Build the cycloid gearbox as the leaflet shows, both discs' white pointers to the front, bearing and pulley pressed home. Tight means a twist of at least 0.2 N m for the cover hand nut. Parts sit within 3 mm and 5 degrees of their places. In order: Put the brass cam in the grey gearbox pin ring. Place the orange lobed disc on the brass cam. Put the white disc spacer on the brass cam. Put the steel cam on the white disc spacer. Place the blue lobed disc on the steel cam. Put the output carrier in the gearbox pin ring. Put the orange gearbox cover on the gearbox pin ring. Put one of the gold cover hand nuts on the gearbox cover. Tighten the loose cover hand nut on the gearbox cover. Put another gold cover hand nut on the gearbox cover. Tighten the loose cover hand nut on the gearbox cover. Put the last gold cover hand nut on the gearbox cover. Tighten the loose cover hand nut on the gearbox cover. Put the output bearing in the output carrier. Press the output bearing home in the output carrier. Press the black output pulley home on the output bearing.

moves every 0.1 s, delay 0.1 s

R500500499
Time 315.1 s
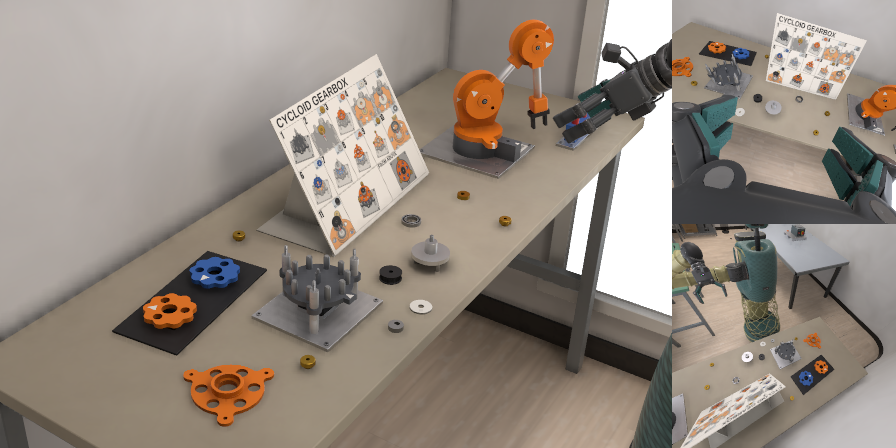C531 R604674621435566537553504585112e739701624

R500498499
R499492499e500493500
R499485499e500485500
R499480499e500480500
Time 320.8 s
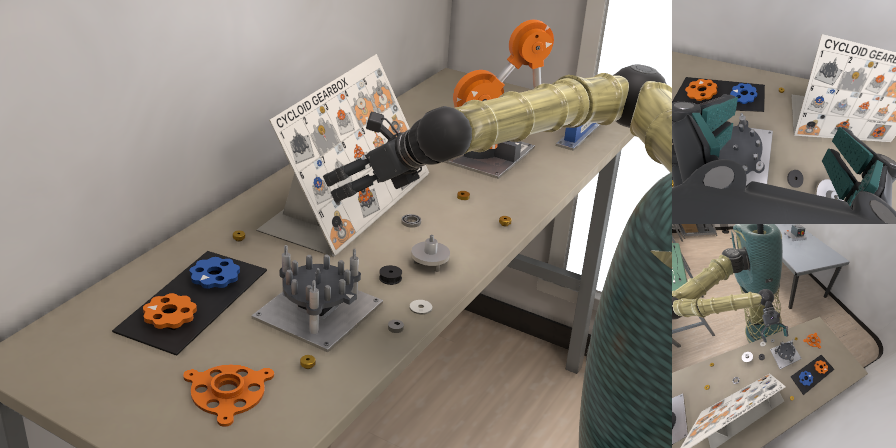C531 R509704616440561552567501574112e639679658

R490517491503499501500
R495508495
hold
hold
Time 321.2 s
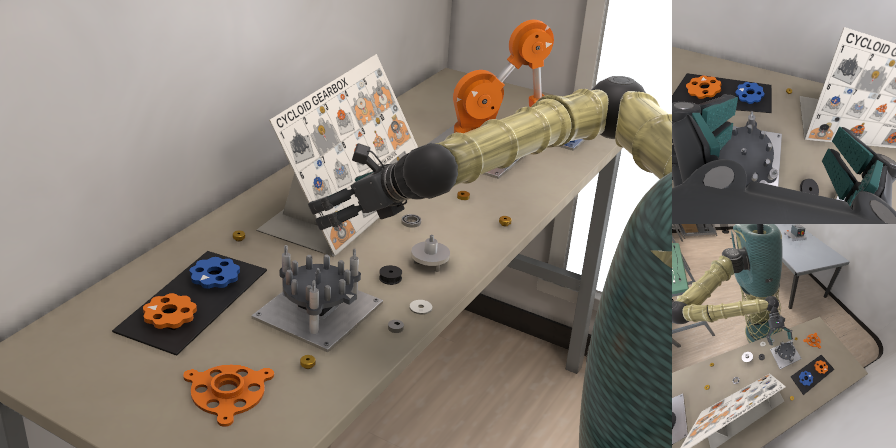C531 R504712612438557554566500575112e633683657

hold
R503499504495502501500
R507499510490506502493
R515501521484511502500
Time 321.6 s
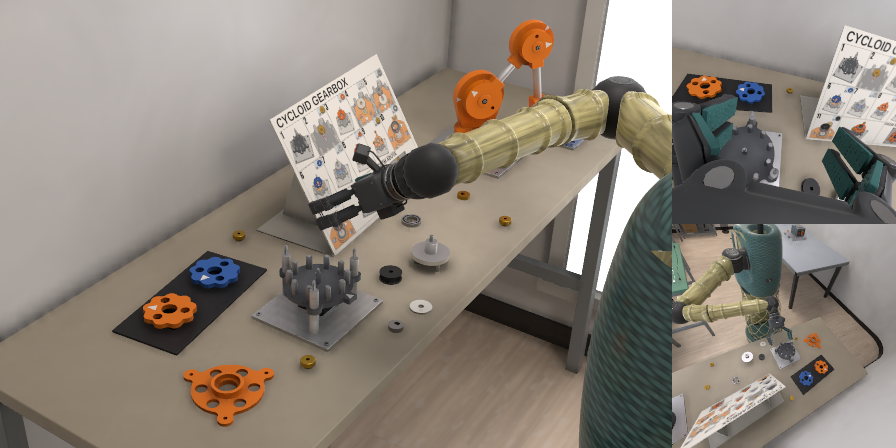C531 R505712613439558553567502575112e634684657

R522503531478515502481e535506502
R529507542475519502500
R535512549474522502486
R537515552476522501500
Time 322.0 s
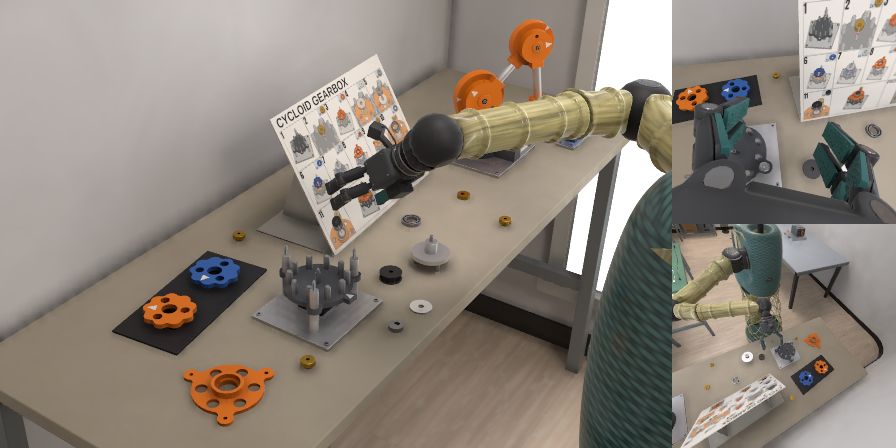C531 R514714626448572546581524554093e648685658

R537516553479520500488e547501496
R537517553482519500500e542502494
R537519553484519499489e539499494
R537520552485519498500e533499494
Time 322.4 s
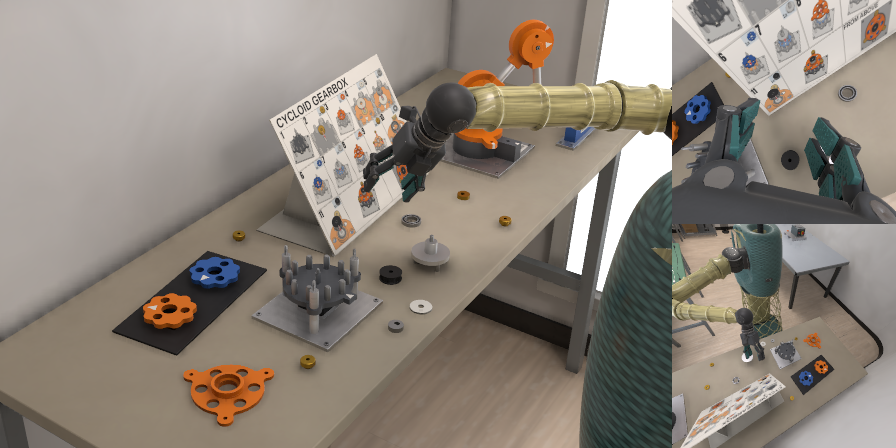C531 R530721649460585534592537515071e669685656

R537521552485519498490
R536520551486519497500
R536521551487520496495
R536523551488521496500
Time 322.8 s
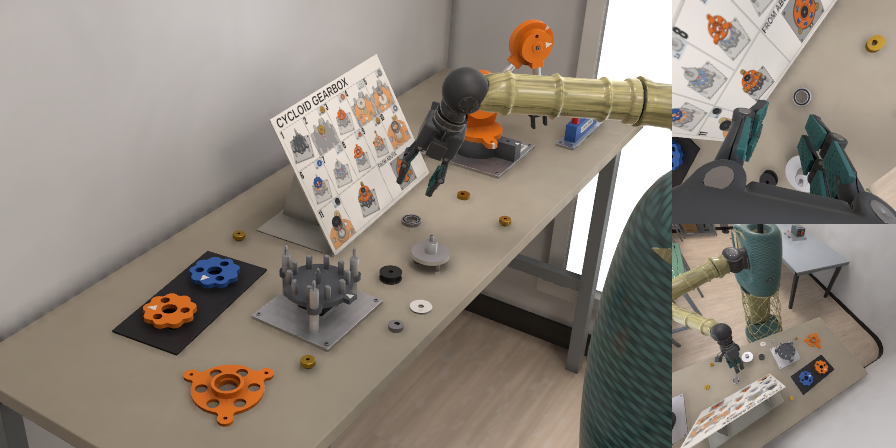C531 R546730673471593524592533480051e682684654

R535524551488523495500e506504498
R535524550487525494500e498507500
R534526548487526492500e491506502
R530525542489525492500e487507503
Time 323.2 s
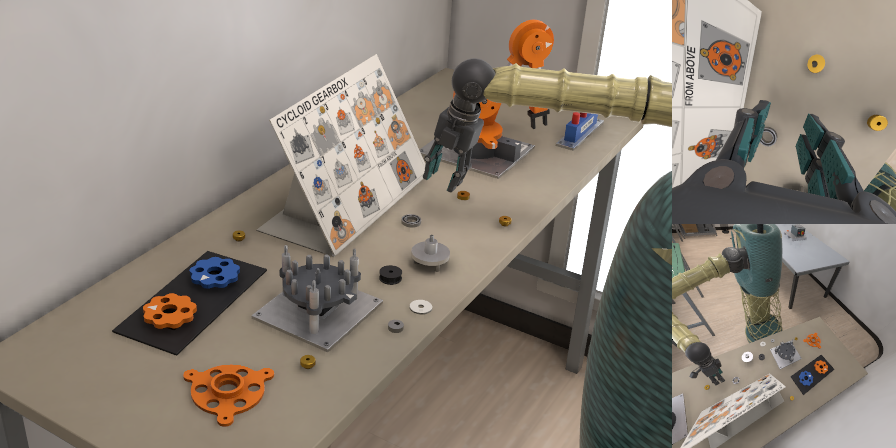C531 R562741695485598512580519444047e685685653

R524522534492522492500
R517517523495516494500
R509511513498509496500
R503505505500504498500
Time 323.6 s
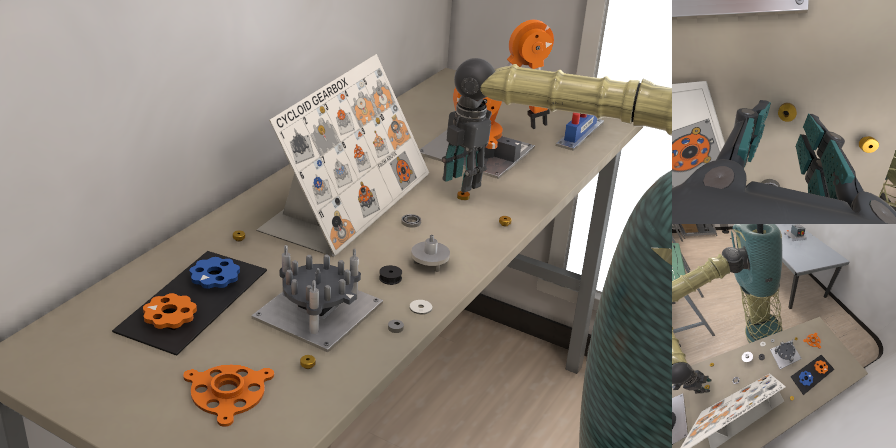C531 R573751711498600500559502419047e680688654

hold
hold
R500498499
hold
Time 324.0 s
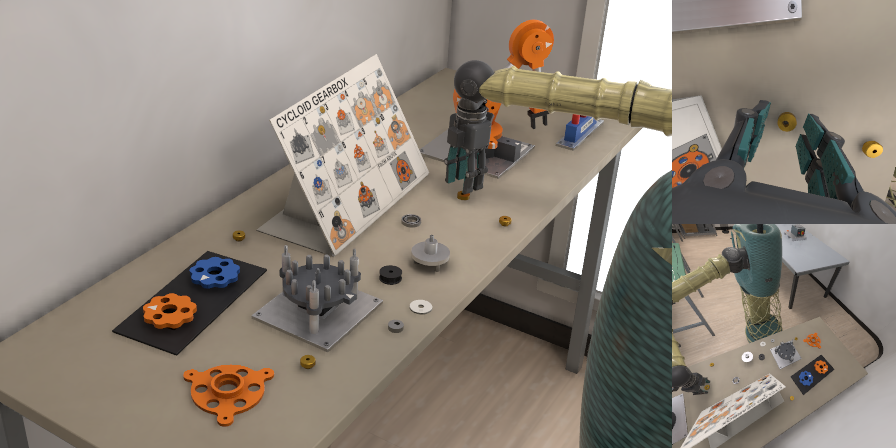C531 R574752713499600500556500417047e679688654

hold
R499498499
R499498499
hold
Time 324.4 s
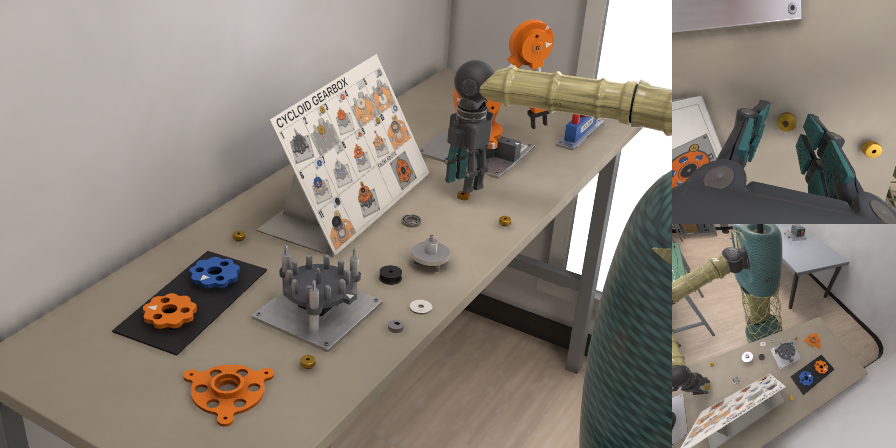C531 R574752713499600500556501417047e679688654

hold
R500502497
R500505496499500499500
R499509496
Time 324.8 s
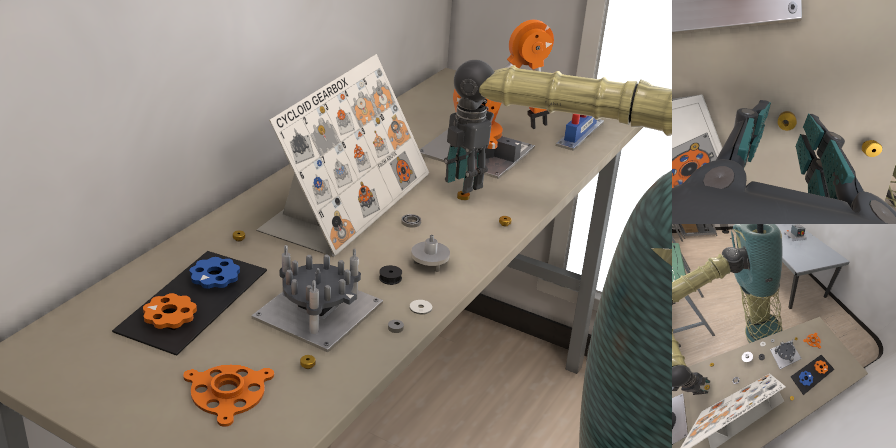C531 R574752712499600500556501417047e679688654

R499513496
R500512497
R500508499
R500503499
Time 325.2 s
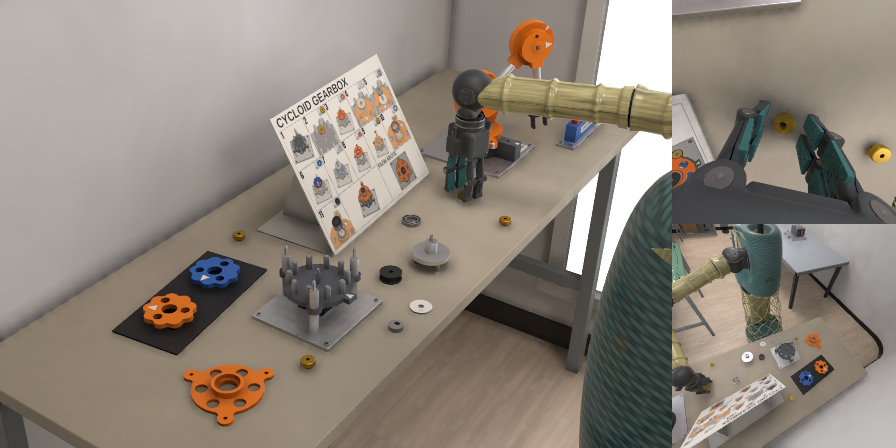C531 R574757711500600499556499417047e679689654

hold
R500499499
R500499500501500500460
R500499500500500500460
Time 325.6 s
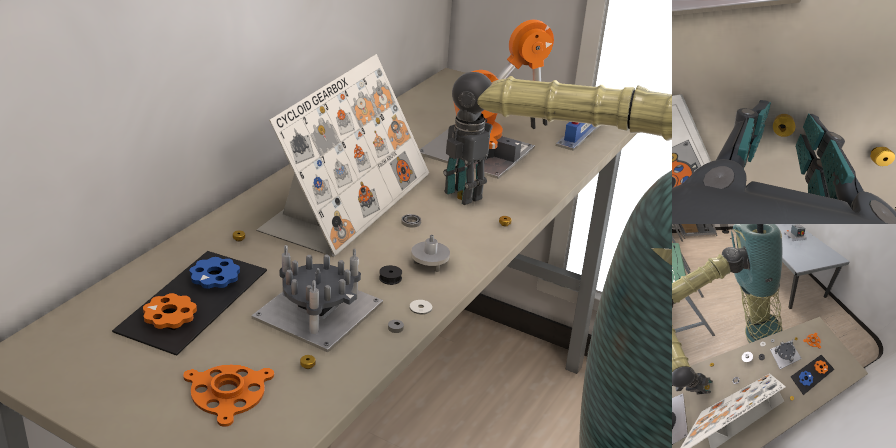C531 R574758711500600500556500417047e679690654

R500499499500500500460
R499499499500500500475
hold
hold
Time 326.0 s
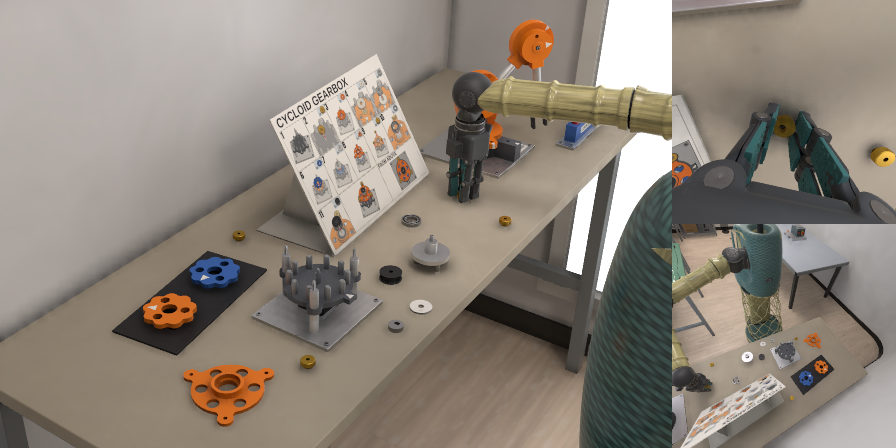C531 R574758711500600499556499417025e679690654

R500499499
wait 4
R499494498500497500500
R496489494500493500500
R491482487501485500500
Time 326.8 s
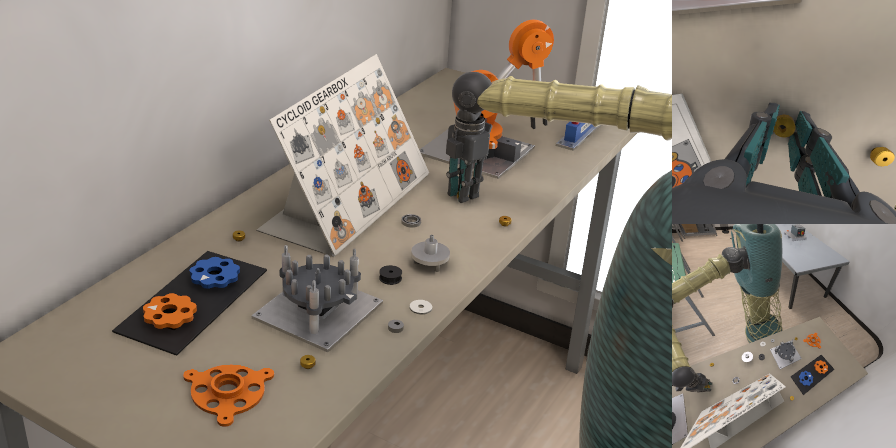C531 R574758711500600499558499418025e679689654

R485478478501476500500
R477474468500468500500e493498502
R470473459500463499500e487499503
R465475453500462499500e482498504
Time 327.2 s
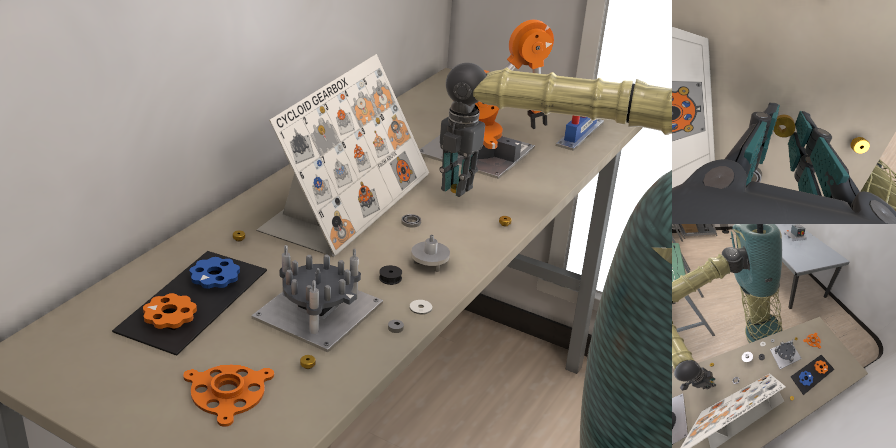C531 R568749702500600500582500443025e678687654

R463478450499464500500e480498504
R462481448499467500500e476501504
R462482448500469500500
R462484448500470500500
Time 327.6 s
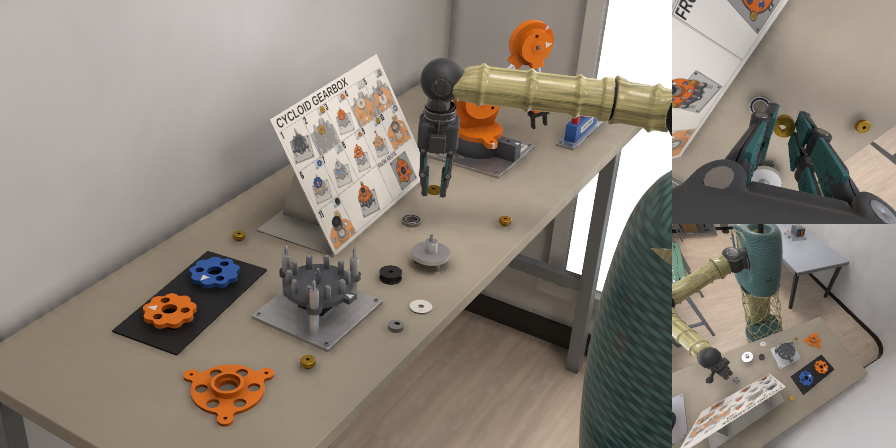C531 R552739681500600500600500494025e669687656

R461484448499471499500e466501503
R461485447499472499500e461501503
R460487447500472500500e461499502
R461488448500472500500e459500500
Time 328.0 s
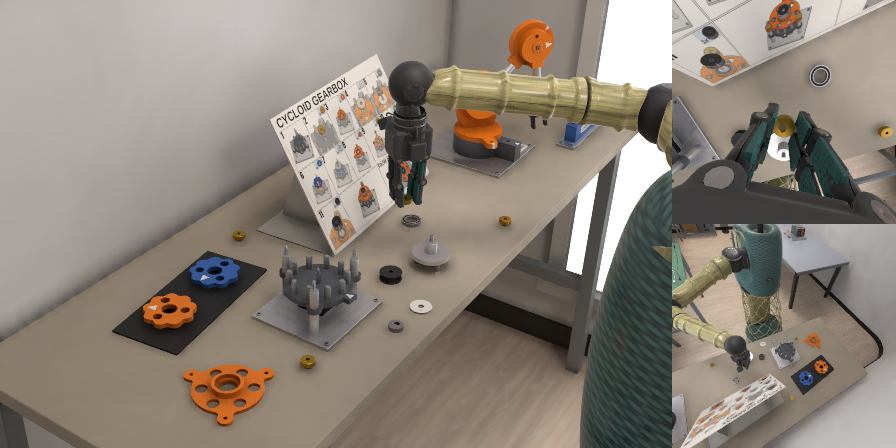C531 R535732658501600500593499538025e654687657

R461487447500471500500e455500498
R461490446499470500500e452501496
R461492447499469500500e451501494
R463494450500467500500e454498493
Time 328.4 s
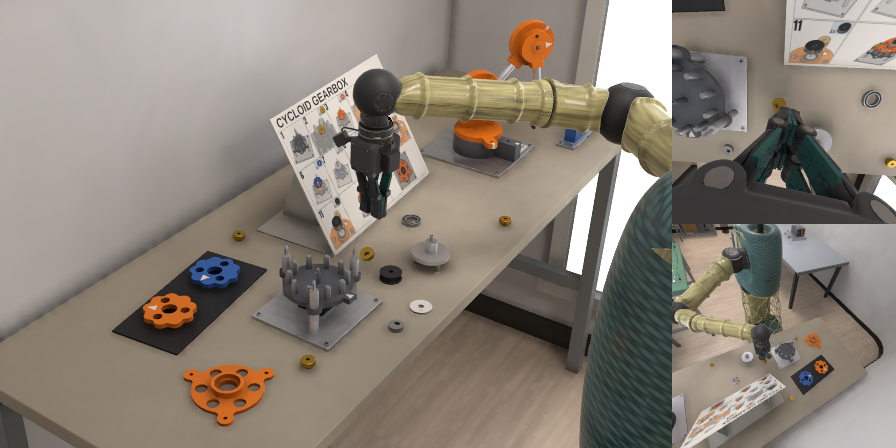C531 R519727635501600500567499574000e635687657

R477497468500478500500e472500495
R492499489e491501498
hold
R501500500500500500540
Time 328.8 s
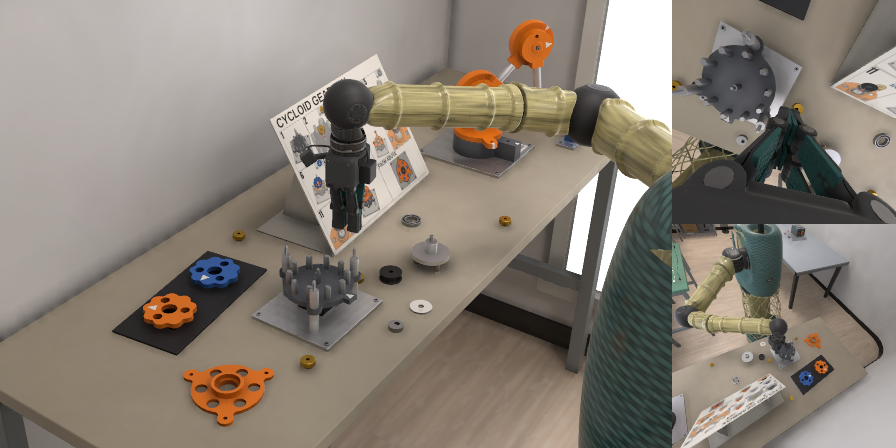C531 R508726621501600501540499591000e621686654

R499500498500500500540
R499499498500500500540
R501499500500500500540
R501500501500500500530
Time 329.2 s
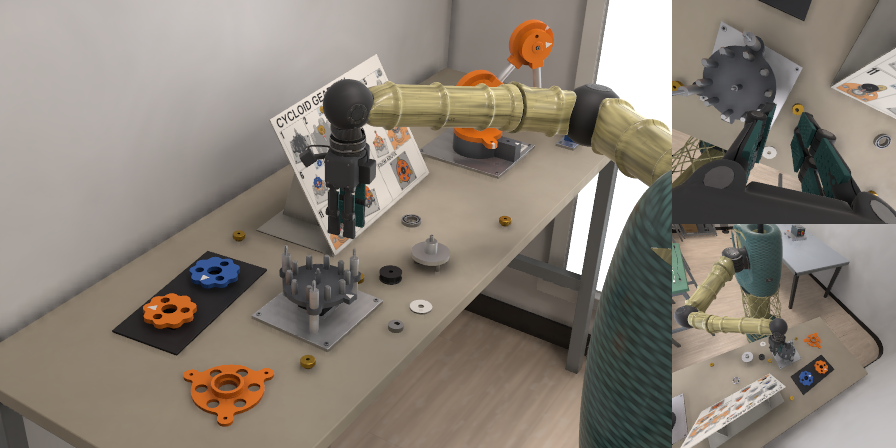C531 R508726620501600500540499592041e621686654

hold
R500500500
hold
hold
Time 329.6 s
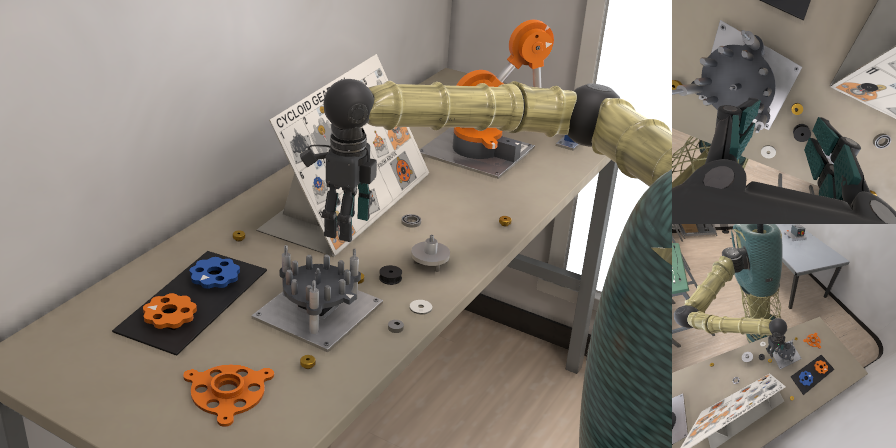C531 R508726621501600500540499592071e621686654

R499500499
hold
hold
hold
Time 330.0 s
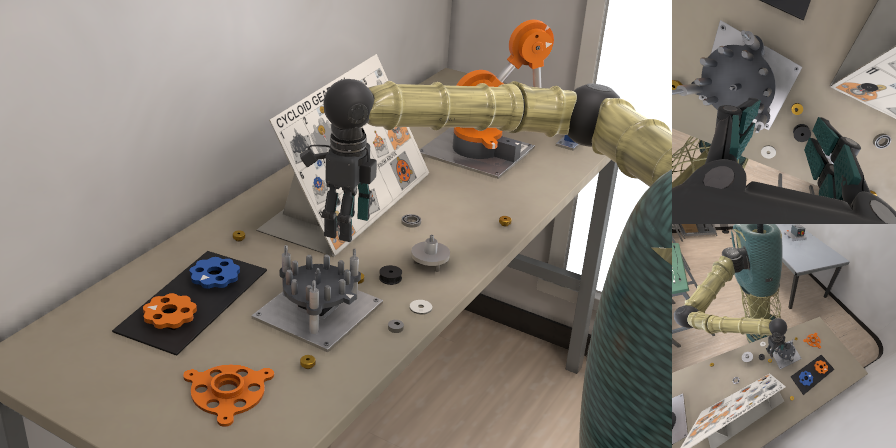C531 R508726621501600500540499592071e621686654

hold
R501500500
hold
R500500499
hold
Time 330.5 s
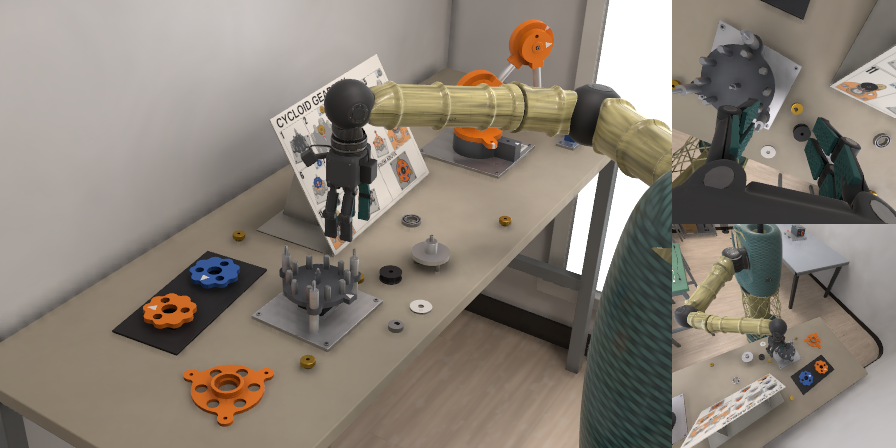C531 R509726621501600500540499592071e622686654

hold
R500500500500505500500
R501500500500512500493
R502501502500520500500
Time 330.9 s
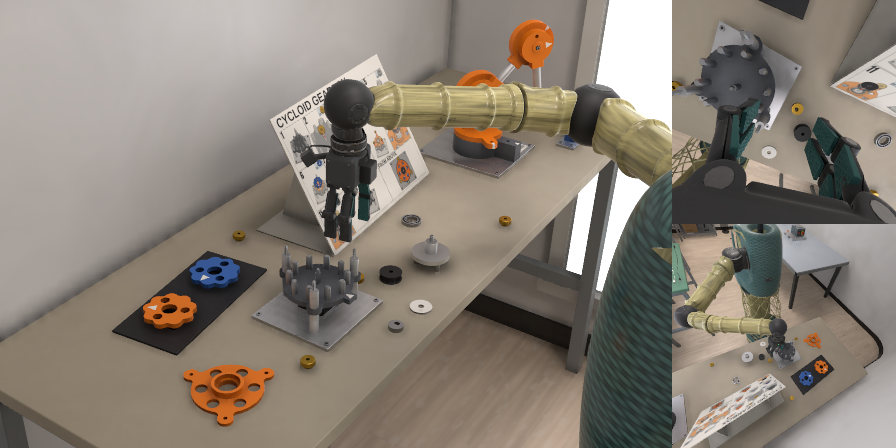C531 R508726621501600500543499590071e621686654

R503502503500527500486e503505500
R504506505500536501500
R504510506500543501490
R505515508500546500500e509509501
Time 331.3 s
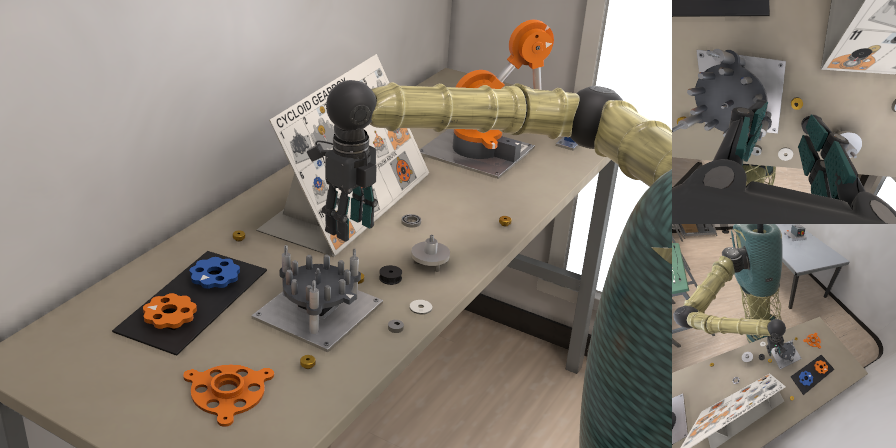C531 R510728622501600500576500566053e623688655

R506522508500546500495e509514500
R506529508500544500500e512516500
R505532507500541501500e510516499
R503534505500534500500e507518498
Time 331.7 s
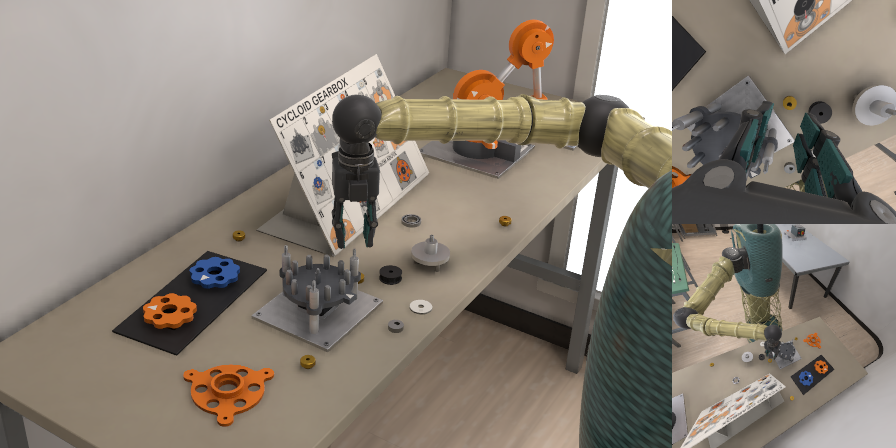C531 R512737626500600500600500503039e627693655

R502530504500526500500
R501523502500517500500
R501516501500509500500
R500507500
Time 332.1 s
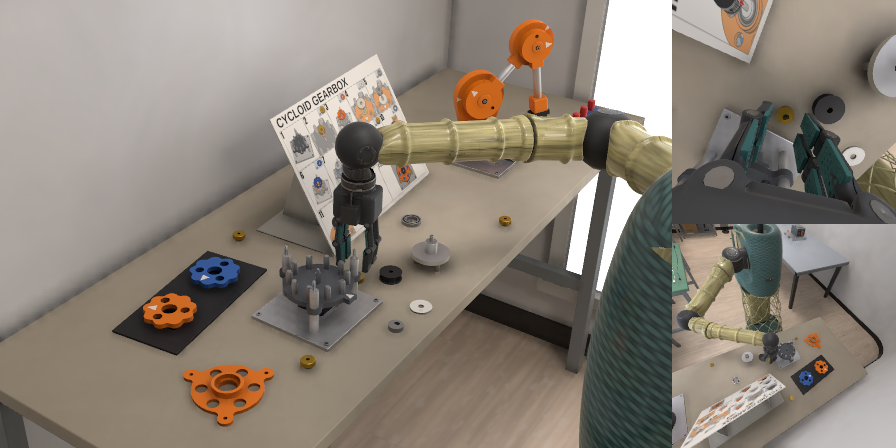C531 R513750628500600500593499462039e630699654

hold
hold
R501503499
R501506500
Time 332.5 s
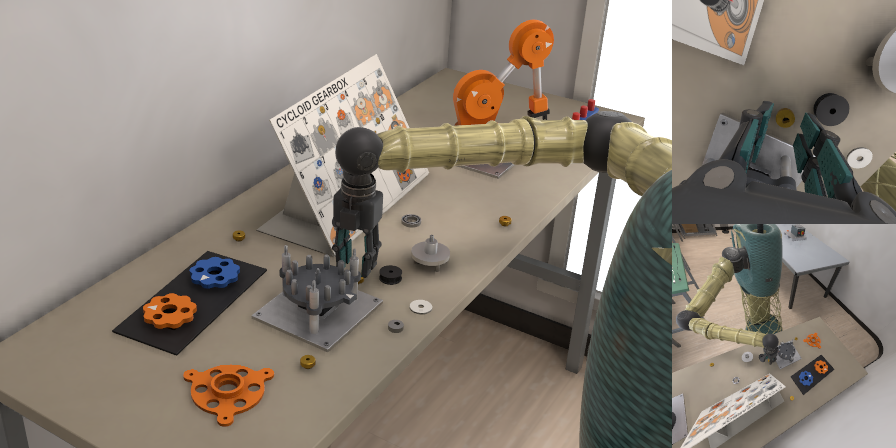C531 R513752628500600500592500460039e630700654

R501510500
R500513500
R500512500
R500507500501500501500
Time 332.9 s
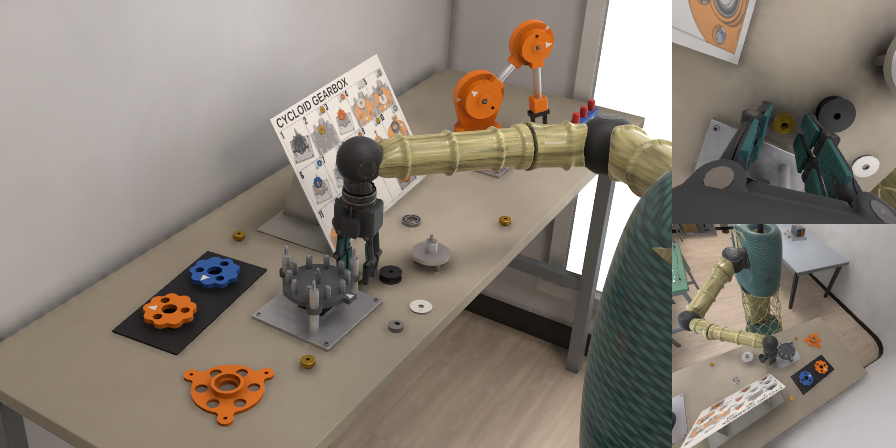C531 R514757628500600500592499460039e631701654

R500502499
R500500499500500500500
hold
R500500500500500500461
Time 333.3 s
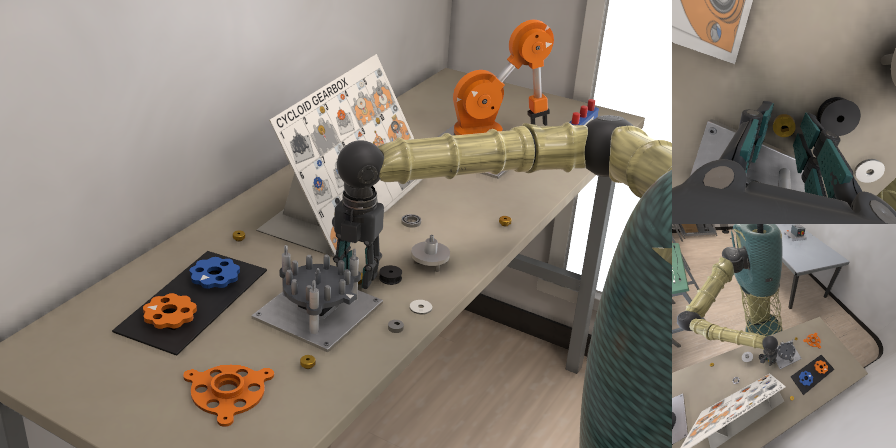C531 R514758628500600500592500460039e631702654

hold
hold
hold
hold
hold
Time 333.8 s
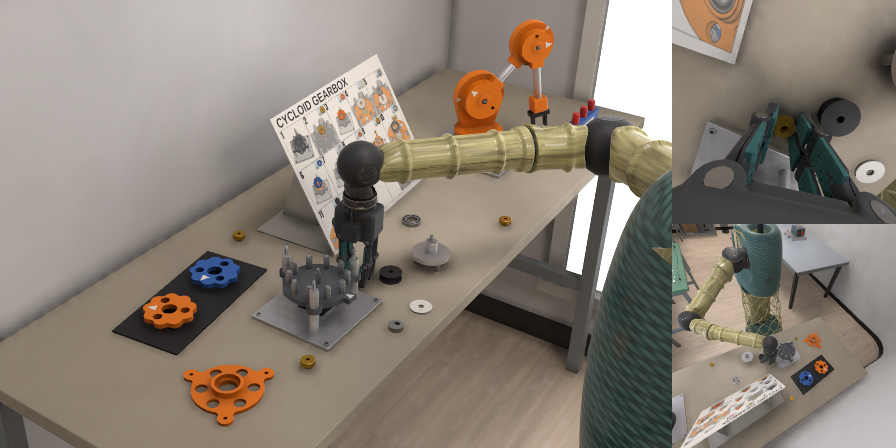C531 R514759628500600500592500460025e631702654

R500492499
R499482498500499500500e498495501
R498468497500496500500e497490502
R497457494500493500500e493485502
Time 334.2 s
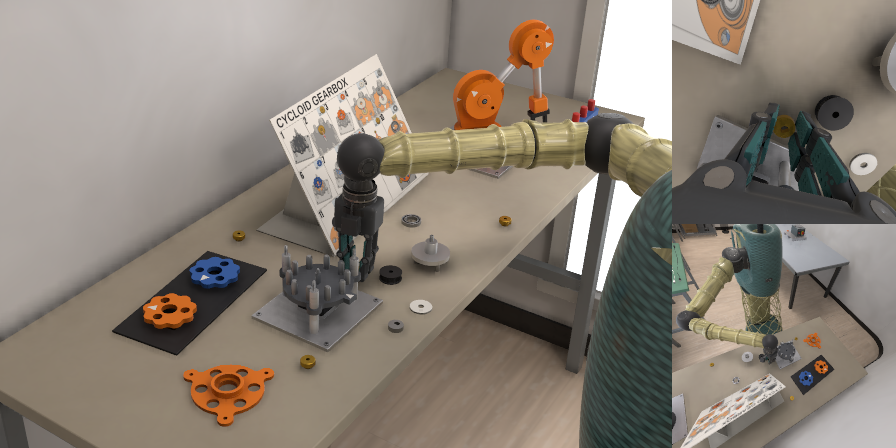C531 R514753628500600500592500461025e631701654

R493447489500489500500e485480501
R487442482500484499500e478477500
R480449472500477499500e468478497
R474463465500473500500e463481494
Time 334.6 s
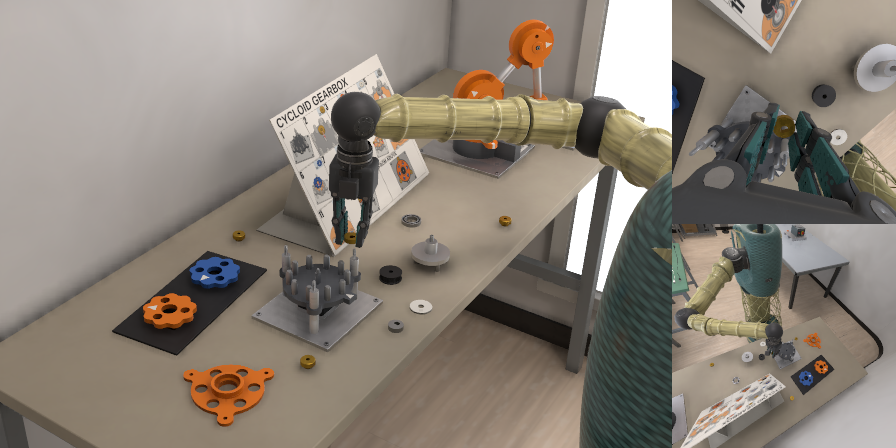C531 R509730622499600500598501481025e625692654

R472484462500471500500e463477493
R474504464500472500500
R478518471500476501500
R484524480500483501500
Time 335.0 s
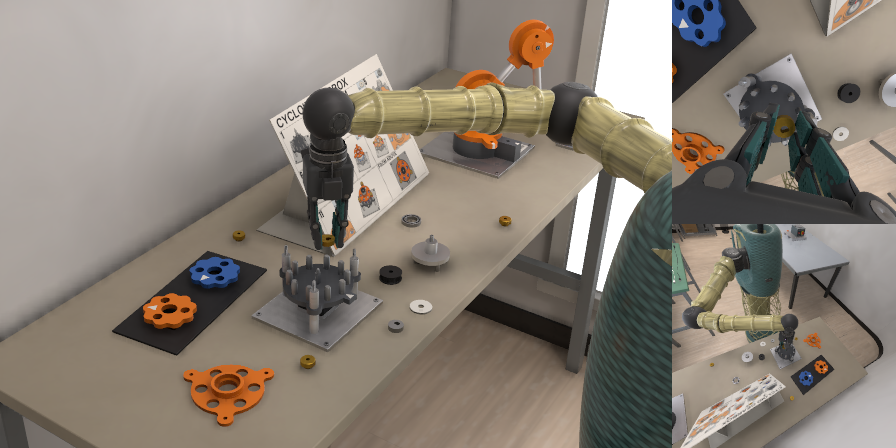C531 R498726607500600500597500523025e610684651

R492521490500491500500
R498513496500497500500
R500506499500499501500
hold
